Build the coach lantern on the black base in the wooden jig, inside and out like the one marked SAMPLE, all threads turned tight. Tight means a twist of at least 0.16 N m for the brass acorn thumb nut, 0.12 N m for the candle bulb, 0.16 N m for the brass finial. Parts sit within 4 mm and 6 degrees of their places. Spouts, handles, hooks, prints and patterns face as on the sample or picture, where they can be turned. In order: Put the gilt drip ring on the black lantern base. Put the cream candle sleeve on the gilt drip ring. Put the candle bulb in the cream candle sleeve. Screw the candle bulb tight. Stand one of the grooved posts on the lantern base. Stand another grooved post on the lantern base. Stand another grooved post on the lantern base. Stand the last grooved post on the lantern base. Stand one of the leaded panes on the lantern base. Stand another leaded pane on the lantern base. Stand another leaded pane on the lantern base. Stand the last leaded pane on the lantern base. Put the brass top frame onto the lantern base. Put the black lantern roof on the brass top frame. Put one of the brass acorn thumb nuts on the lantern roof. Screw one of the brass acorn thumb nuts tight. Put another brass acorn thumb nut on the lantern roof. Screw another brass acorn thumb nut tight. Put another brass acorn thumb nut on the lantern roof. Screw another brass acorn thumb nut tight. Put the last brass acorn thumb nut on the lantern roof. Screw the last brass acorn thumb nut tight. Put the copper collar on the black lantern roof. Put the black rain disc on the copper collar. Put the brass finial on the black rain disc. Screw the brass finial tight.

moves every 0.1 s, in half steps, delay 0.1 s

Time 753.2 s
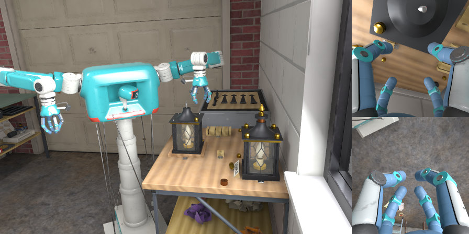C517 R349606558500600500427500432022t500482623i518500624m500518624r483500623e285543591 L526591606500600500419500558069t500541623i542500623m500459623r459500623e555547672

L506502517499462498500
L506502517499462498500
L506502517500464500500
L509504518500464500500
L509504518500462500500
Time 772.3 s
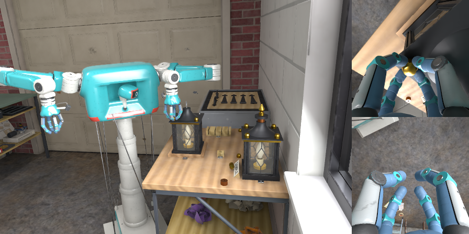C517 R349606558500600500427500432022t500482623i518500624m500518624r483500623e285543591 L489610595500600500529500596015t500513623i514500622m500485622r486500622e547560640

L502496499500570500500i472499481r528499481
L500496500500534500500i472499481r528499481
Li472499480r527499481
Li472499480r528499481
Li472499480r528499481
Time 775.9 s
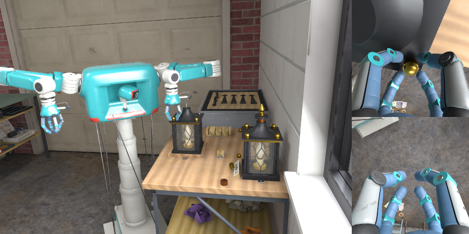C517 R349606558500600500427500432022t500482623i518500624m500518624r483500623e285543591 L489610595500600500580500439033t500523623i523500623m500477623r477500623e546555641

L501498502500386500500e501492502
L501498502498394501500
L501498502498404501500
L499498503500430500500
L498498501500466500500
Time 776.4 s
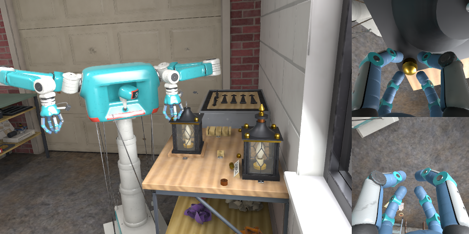C517 R349606558500600500427500432022t500482623i518500624m500518624r483500623e285542591 L490610595500600500596500530033t500523623i523500623m500477623r477500623e546554641

hold
hold
hold
L501496502500502500500t500495500i496500500m500504500r504500500
L501496502500504500500
L501498502500504500500t500495500i496500500m500504500
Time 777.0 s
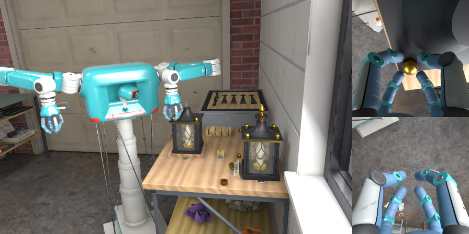C517 R349606558500600500427500432022t500482623i518500624m500518624r483500623e285542591 L489610595500600500593500537032t500522623i523500623m500477623r478500623e546554641

L499498503500504500500t500495500i496500500m500505500r504500500
L499498503500504500500t500495500i496500500r504500500
L498498501500506500500t500495500i496500500m500505500r504500500
Lt500500499i495500500m500500499r502500500
L501498502500508500500t500501499i495500500m500500499r499500500
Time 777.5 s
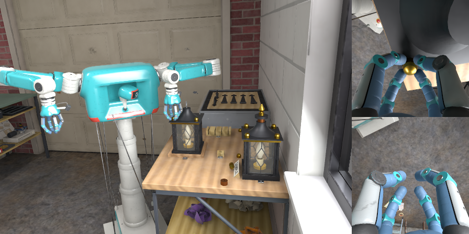C517 R349606558500600500427500432022t500482623i518500624m500518624r483500623e285542591 L489609595500600500594500533020t500515624i517500623m500482623r483500623e546554641

L501498502500526500500t500492497i492500496m500510496r509500496
L500498500500548500500t500481490i478500485m500525486r524500486
L500498500500578500500t500478487i472500479m500530480r530500480
L498496501500600500500i473500481m500529481r528500481e500496500
L498494501500610500500r527500482
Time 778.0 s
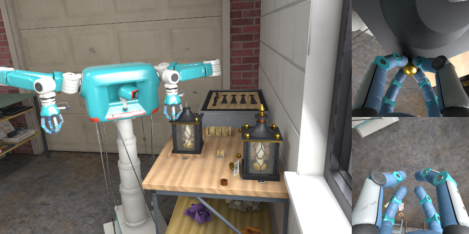C517 R349606558500600500427500432022t500482623i518500624m500518624r483500623e285542591 L490610595500600500600500498016t500513623i514500622m500484622r485500622e546555641

L499494503500614500500i474500482
L499494503500614500500
L499494503502614499500
L499494503502614499500t500477485i471500479m500532477r530500478
L499494504500614500500t500475482i468500475m500534473r533500474
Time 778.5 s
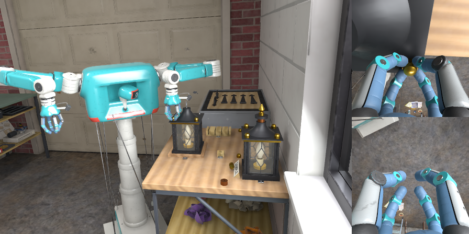C517 R349606558500600500427500432022t500482623i518500624m500518624r483500623e285542591 L489610595500600500550500413015t500513622i514500622m500485622r485500622e546556640

L499494504500612500500t500473480i466500471m500537469r536500471
L499494504500614500500
L499494504500614500500r535500471
L501494504500614500500i466500472e501498502
L501494504502612499500
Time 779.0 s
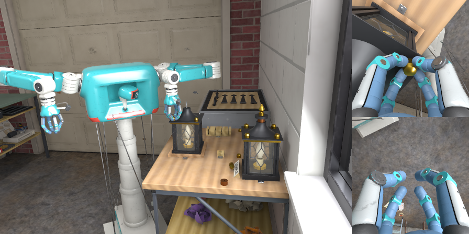C517 R349606558500600500427500432022t500482623i518500624m500518624r483500623e285542591 L489610595500600500450500414015t500513622i514500622m500485622r486500622e546558640

L501492504502612499500
L501492504500614500500
L503494503500614500500
L503492503499612498500
L503492503499612498500
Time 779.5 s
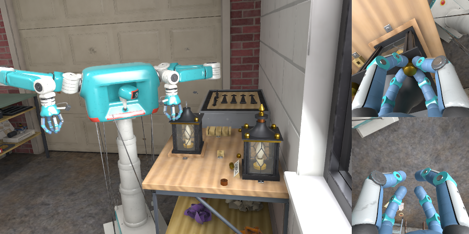C517 R349606558500600500427500432022t500482623i518500624m500518624r483500623e285542591 L489610595500600500400500500015t500513622i514500622m500485622r486500622e546559640

L503492503500612500500e501498502
L503492501500614500500e501494502
L503492501500614500500
L503492501500614500500
L503492501500614500500
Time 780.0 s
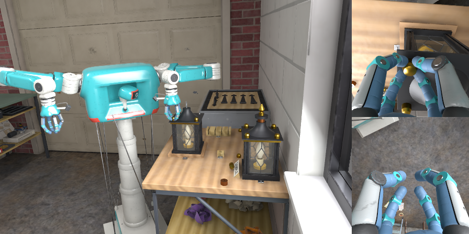C517 R349606558500600500427500432022t500482623i518500624m500518624r483500623e285543591 L489610595500600500450500586015t500513622i514500622m500485622r486500622e546559640

L503492501500612500500
L502492499500612500500
L502492499500610500500
L500492500500590500500
L500492500500566500500e500492500
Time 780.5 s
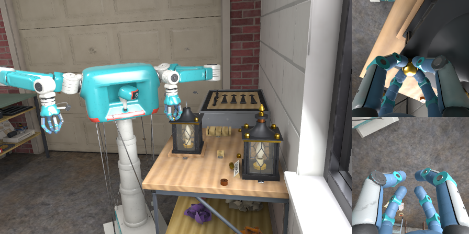C517 R349606558500600500427500432022t500482623i518500624m500518624r483500623e285543591 L489610595500600501549500587015t500513622i514500622m500485622r486500622e546561640

L500492500498536501500t500473479i467500473m501537468
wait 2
L500492500500500500500
hold
Lm501537468
Lt500478485i473499481m501530478r528499480
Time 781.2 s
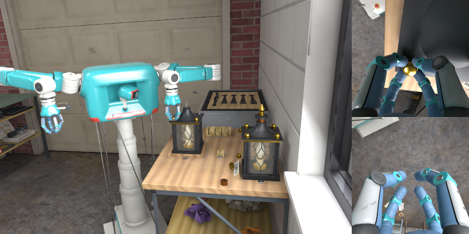C517 R349606558500600500427500432022t500482623i518500624m500518624r483500623e285542591 L489610595500600500573500568015t500513622i514500622m500485622r486500622e546560640

L500492500500498500500t500492496i490500495m501512494r511500495
L500492500500496500500t500501500i501500500m500499500r499500500
L500492500500496500500t500502500i502500500m500498500r498500500
L500494500500494500500t500503500i502500500m500497500r497500500
L501498502500482500500t500503499i503500499m500497499r497500499
L499500503500466500500t500507499i505500499m500495500r495500500
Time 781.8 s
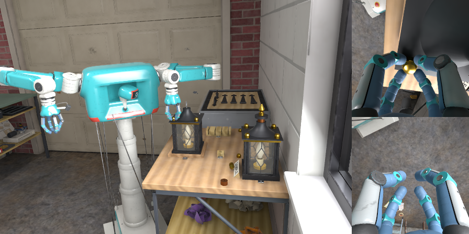C517 R349606558500600500427500432022t500482623i518500624m500518624r483500623e285542591 L489609595500600500570500572022t500517623i518500623m500482623r483500622e546560640

L499500503500434500500t500506501i506500500r495500501
L499498503500404500500t500504501i504500501m500497501
L499498503500390500500
L499498503499388498500
L501498502499388498500r499500500
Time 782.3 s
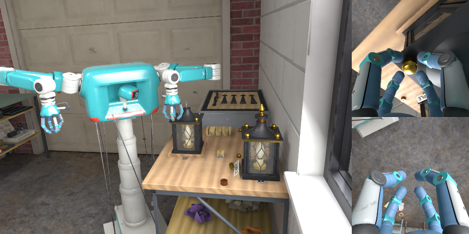C517 R349606558500600500427500432022t500482623i518500624m500518624r483500623e285542591 L489610595500600500502500600032t500523623i523500623m500477623r478500623e546560640

L500498500500386500500
L500498500498386501500e501492502
Re499508498 L499498503498388501500
L499496503498386501500
L499496503500386500500
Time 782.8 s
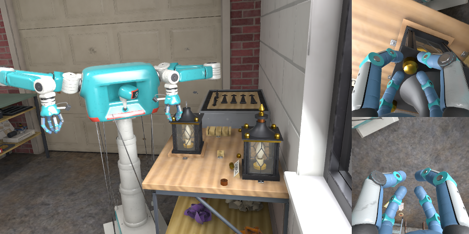C517 R349606558500600500427500431022t500482623i518500624m500518624r483500623e285543591 L489610595500600500415500552032t500523623i523500623m500477623r477500623e546559640

L500496500500386500500
L501498502500386500500
L501498502500386500500e501494502
L499498503499388498500
L498496501499388498500
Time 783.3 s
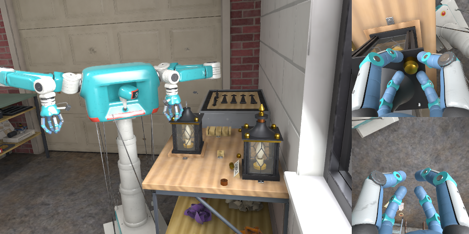C517 R349606558500600500427500432022t500482623i518500624m500518624r483500623e285543591 L490610595500600500412500452032t500523623i523500623m500477623r477500623e546558641

L498498501498386501500
L501498502498386501500
L501498502500388500500e501490502
L500496500500388500500
L500496500499386498500
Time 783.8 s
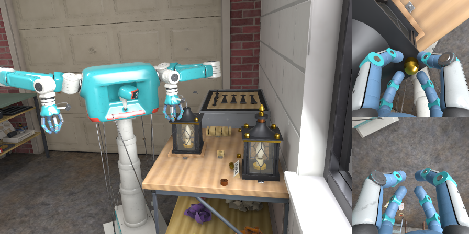C517 R349606558500600500427500432022t500482623i518500624m500518624r483500623e285543591 L489610595500600500497500400032t500523623i523500623m500477623r477500623e546557641

L499498503500386500500
L499498503500386500500
L499498503500386500500
L498498501499388498500
L500498500499388498500e500490500
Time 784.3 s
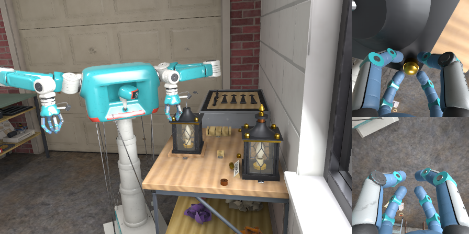C517 R349606558500600500427500432022t500482623i518500624m500518624r483500623e285543591 L489610595500600500585500448032t500523623i523500623m500477623r477500623e546556641

L500496500498388501500
L501496502498398501500
L499498503500414500500
L499498503500448500500
hold
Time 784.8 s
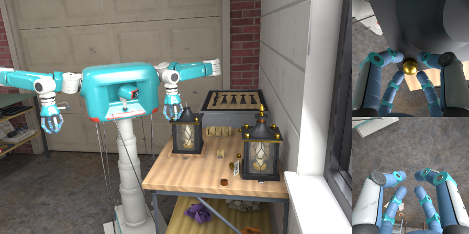C517 R349606558500600500427500432022t500482623i518500624m500518624r483500623e285543591 L489610595500600500594500534032t500523623i523500623m500477623r477500623e546554641

L501498502
L501498502500500500500
Lt500496500i496500500m500504500r504500500
L498498501500502500500t500495500i495500500m500505500r505500500
L498498501500504500500t500495500i495500500m500505500r505500500
L500496500500504500500t500495500i495500500m500505500r505500500
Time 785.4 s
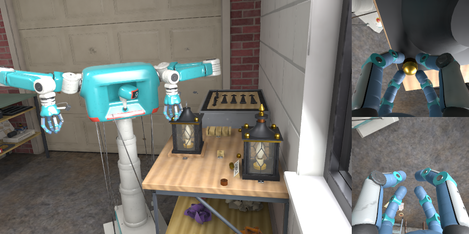C517 R349606558500600500427500432022t500482623i518500624m500518624r483500623e285543591 L489610595500600500593500536026t500519623i520500623m500480623r480500623e546554641

L501496502500504500500t500495500i495500500m500505500r505500500
L501498502500504500500t500495500i495500500m500505500r505500500
L499498503500504500500t500499499i498500499m500502499r502500499
L499498503500504500500t500489494i483500491m500518491r517500491
L501498502500512500500t500478486i470500479m500531478r530500479
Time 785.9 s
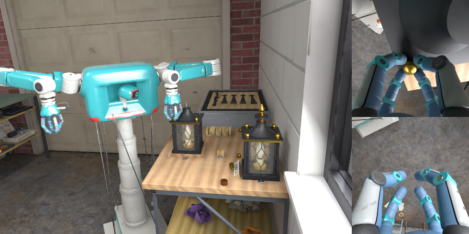C517 R349606558500600500427500432022t500482623i518500624m500518624r483500623e285543591 L489610595500600500595500533020t500516624i517500624m500483624r483500624e546554641

L501498502500548500500t500472479i462500468m500539467r538500468
L501496502500588500500t500473480i464500469
L499494503500608500500i465500470r536500469
L499494503500614500500e500500500
L499494503500614500500i465500471m500537469
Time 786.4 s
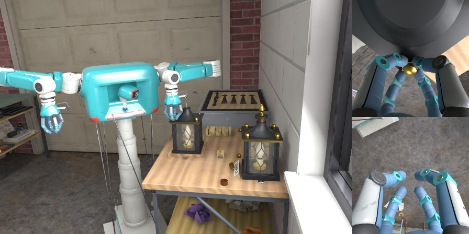C517 R349606558500600500427500432022t500482623i518500624m500518624r483500623e285543591 L489610595500600500595500469015t500513622i514500622m500485623r486500622e546555641

L499494503500612500500
L499494503500614500500
L499494503500614500500
L499494504500614500500
L499494504500614500500e501496502
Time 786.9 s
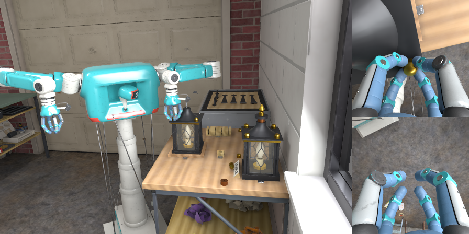C517 R349606558500600500427500432022t500482623i518500624m500518624r483500623e285543591 L489610595500600500521500402015t500513622i514500622m500485623r486500622e546557640

L499494504500614500500
L501494504500612500500
L501494504500614500500
L501494504500614500500
L501494504500612500500
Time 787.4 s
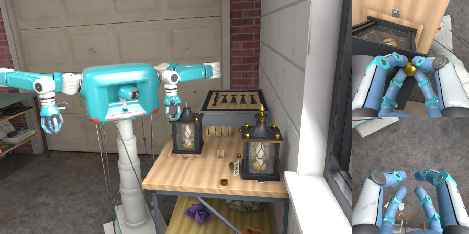C517 R349606558500600500427500432022t500482623i518500624m500518624r483500623e285544591 L489610595500600500425500433015t500513622i514500622m500485623r486500622e546557640

L501494504500612500500
L503494503500614500500
L503494503500614500500e501498502
L503492503500614500500
L503492503500612500500
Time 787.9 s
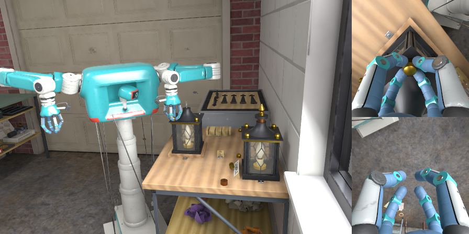C517 R349606558500600500427500432022t500482623i518500624m500518624r483500623e285544591 L489610595500600500405500531015t500513622i514500622m500485623r486500622e546559640

L503494501500612500500
L503492501500614500500
L503492501500614500500
L503492501500612500500
L503492501500614500500e500498500
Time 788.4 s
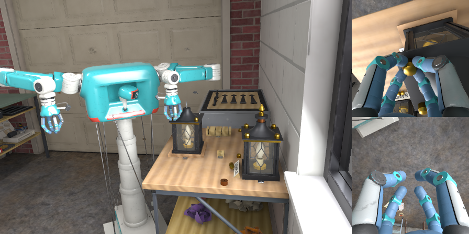C517 R349606558500600500427500432022t500482623i518500624m500518624r483500623e285543591 L489610595500600500478500598015t500513622i514500622m500485623r486500622e546560640

L502492499500614500500e500496500
L500492500499612498500e499498498
L500492500499604498500
L500492500500566500500
L500492500500524500500
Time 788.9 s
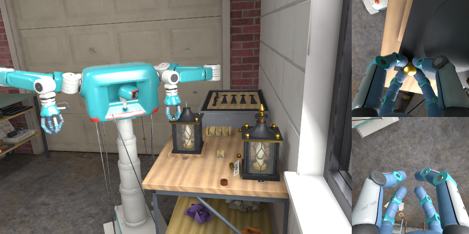C517 R349606558500600500427500432022t500482623i518500624m500518624r483500623e285543591 L489610595500600500569500572015t500513622i514500622m500485623r486500622e546561640

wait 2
Lt500480487i472500480m499530478r529500479
L500492500500498500500t500493497i489500495m500512495r511500495
L500492500500496500500t500501500i501500500m500499500r499500500
L501494502500492500500t500502500i502500500m500498500r498500500
L501496502498482501500t500503499i502500499m500497499r497500499
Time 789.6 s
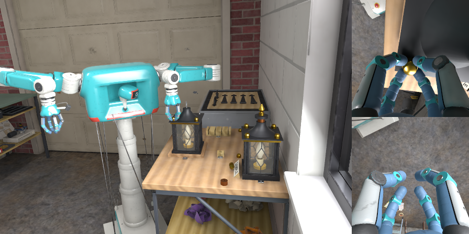C517 R349606558500600500427500432022t500482623i518500624m500518624r483500623e285543591 L489610595500600500571500570018t500515623i516500623m500484623r485500623e546561640

L499498503500466500500t500503499i503500499m500497499r496500499
L499498503500434500500t500506500i505500500m500495500r494500500
L498498501500404500500
L501498502500392500500t500504501r496500501
L501498502500388500500e501494502
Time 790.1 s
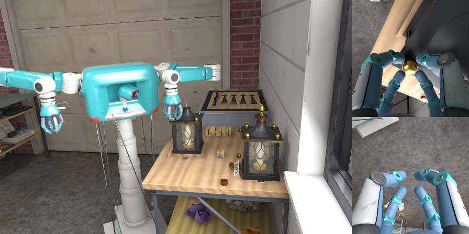C517 R349606558500600500427500432022t500482623i518500624m500518624r483500623e285543591 L489610595500600500531500595029t500521623i521500623m500478623r479500622e546561640

L499498503499386498500
L499498503499386498500i501500500
L498498501498388501500
L500498500498386501500e501492502
L501498502500386500500
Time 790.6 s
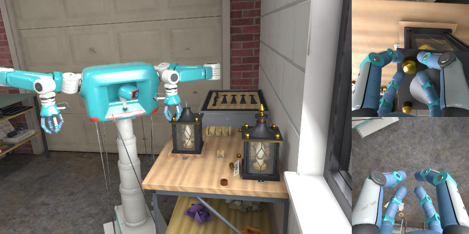C517 R349606558500600500427500432022t500482623i518500624m500518624r483500623e285543591 L489610595500600500434500575032t500523623i523500623m500477623r477500623e546560640

L499498503500388500500
L499498503500388500500
L501496502498386501500
L501496502497386499500
L498498501499386498500e499494498
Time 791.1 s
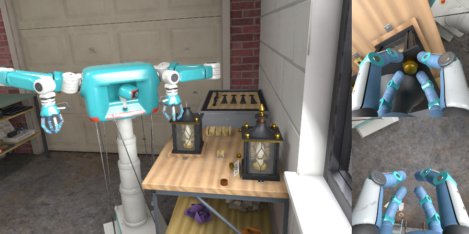C517 R349606558500600500427500432022t500482623i518500624m500518624r483500623e285543591 L489610595500600500402500481032t500523623i523500623m500477623r477500623e546558640

L498498501500386500500
L500496500500386500500
L501498502500388500500
L499498503498388501500e501490504
L499498503498386501500
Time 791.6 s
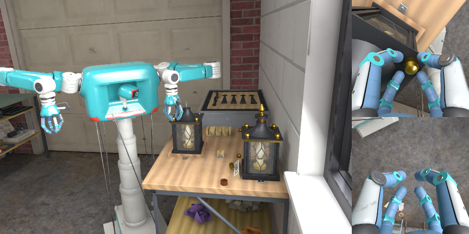C517 R349606558500600500427500432022t500482623i518500624m500518624r483500623e285543591 L489610595500600500467500406032t500523623i523500623m500477623r477500623e546557640

L501496502500386500500
L500496500500386500500
L500498500499388498500
L498498501499388498500
L499498503500386500500
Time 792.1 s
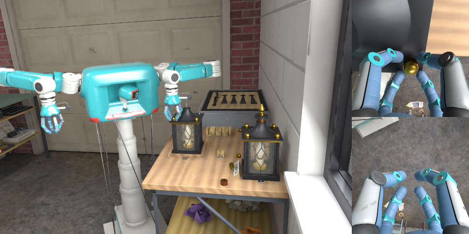C517 R349606558500600500427500432022t500482623i518500624m500518624r483500623e285543591 L490610595500600500565500424032t500523623i523500623m500477623r477500623e546556641

L499498503500386500500
L501498502500388500500e501490502
L500496500500400500500
L498496501498416501500
L499498503500452500500
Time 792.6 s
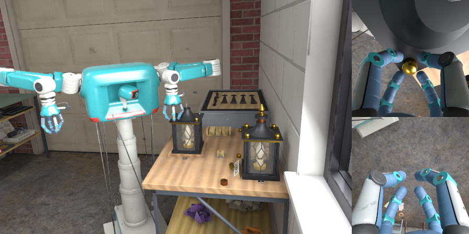C517 R349606558500600500427500432022t500482623i518500624m500518624r483500623e285543591 L490610595500600500599500515032t500523623i523500623m500477623r477500623e546554641

L501498502500482500500
hold
hold
L499498503500502500500t500496500i496500500m500504500r504500500
L499498503500504500500t500495500m500505500r505500500
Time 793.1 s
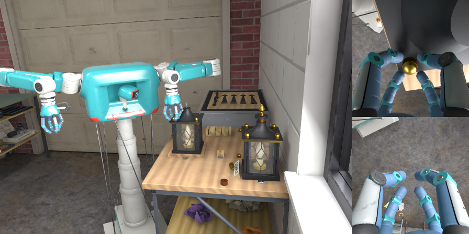C517 R349606558500600500427500432022t500482623i518500624m500518624r483500623e285543591 L489610595500600500593500536032t500523623i523500623m500477623r477500623e546554641

L501498502500504500500t500495500i496500500m500505500
L500498500500504500500t500495500i495500500m500505500r505500500
L500496500500504500500t500495500i495500500m500505500r505500500
L499496503500504500500t500495500i495500500m500505500r505500500
L499498503500504500500t500499500i495500500m500500499r505500500
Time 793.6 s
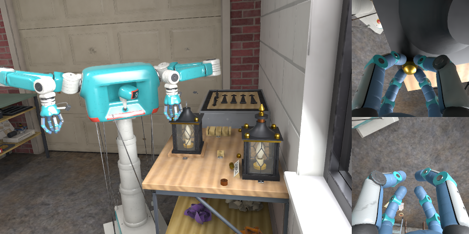C517 R349606558500600500427500432022t500482623i518500624m500518624r483500623e285543591 L489610595500600500595500533019t500516624i517500623m500483624r483500623e546554641

L499498503500512500500t500494497i492500496m500510495r509500496
L499498503500548500500t500483489i477500485m500526484r524500484
L501498502500588500500t500474481i466500472m500537472r535500471
L501496502500608500500t500472479i464500469m500538468r537500467
L499494503500612500500i465500471r536500469
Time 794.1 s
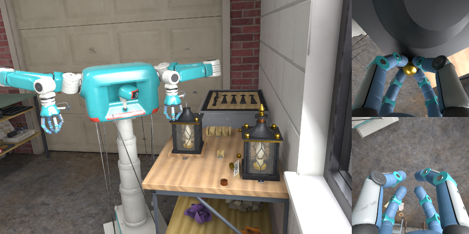C517 R349606558500600500427500432022t500482623i518500624m500518624r483500623e285543591 L489610595500600500599500488015t500513622i514500622m500485623r486500623e546555641

L499494503500612500500t500474481m500537469
L499494503500614500500e500496500
L499494503500614500500
L499494504500614500500
L501494504500612500500
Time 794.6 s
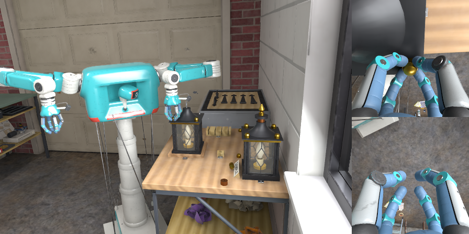C517 R349606558500600500427500432022t500482623i518500624m500518624r483500623e285543591 L489610595500600500540501408015t500513622i514500622m500485623r486500622e546556640

L501494504500614500500
L501492504500614500500
L501492504500614500500
L501494504500612500500
L501492504500612500500
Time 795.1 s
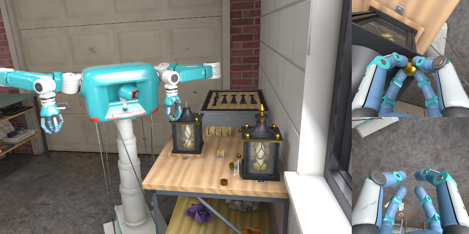C517 R349606558500600500427500432022t500482623i518500624m500518624r483500623e285543591 L489610595500600501441500419014t500513622i514500622m500485623r486500622e546558640

L501492504500614500500e501494502
L503492503500614500500
L503492503498614501500
L503492503498612501500
L503492501500612500500
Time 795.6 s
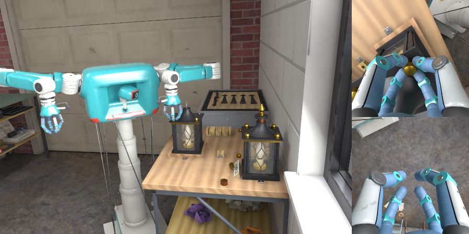C517 R349606558500600500427500432022t500482623i518500624m500518624r483500623e285544591 L489610595499600500401499511014t500513622i514500622m500485622r486500622e546559640

L503492501499612498500
L503492501500614500500
L503492501500614500500
L503492501500612500500e500498500
L503492501500612500500e501494502
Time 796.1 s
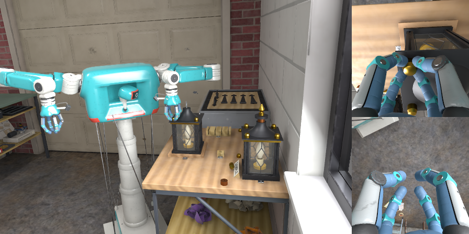C517 R349606558500600500427500432022t500482623i518500624m500518624r483500623e285544591 L489611595500600500459500591014t500513622i514500622m500485623r486500622e546560640

L503492501500614500500
L501492502500614500500
L500492500500612500500
L500492500500604500500
L501492502500566500500
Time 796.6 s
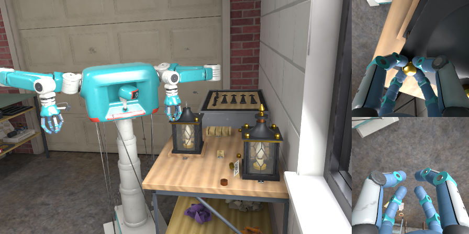C517 R349606558500600500427500432022t500482623i518500624m500518624r483500623e285544591 L489611595500600500557500582014t500513622i514500622m500485623r486500622e546561640

L501492502500524500500
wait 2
Lt500479487i472500480m499530479r529500479
L500492500500498500500t500493497i489500495m500512495r511500495
L501492502500496500500t500501500i501500500m500499500r499500500
L501494502500492500500t500502500i502500500m500498500r498500500
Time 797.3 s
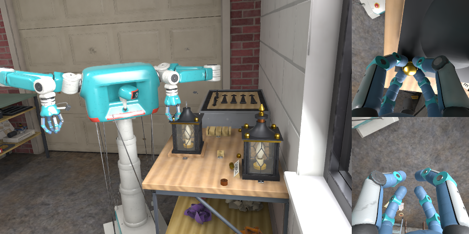C517 R349606558500600500427500432022t500482623i518500624m500518624r483500623e285543591 L489610595500600500572500570015t500514623i515500622m500485623r486500623e546561640

L501496502500482500500t500503499i502500499m500497499r497500499
L500498500500466500500t500503499i503500499m500497499r497500499
L499498503499434498500t500506500i506500500m500494500r494500500
L499500503499406498500i507500500m500495500
L499500503500392500500t500504501i504500501e498494501
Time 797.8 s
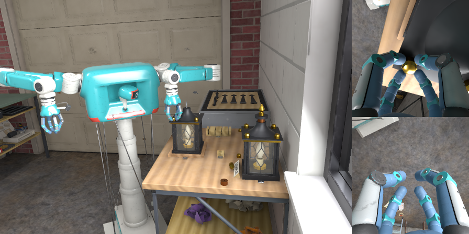C517 R349606558500600500427500432022t500482623i518500624m500518624r483500623e285543591 L490610595500600500549500587025t500519622i519500622m500480623r481500622e546561640

L498498501498388501500m500499500
L500496500498386501500
L499498503500386500500t500501500r499500500
L499498503500386500500
L499498503498388501500
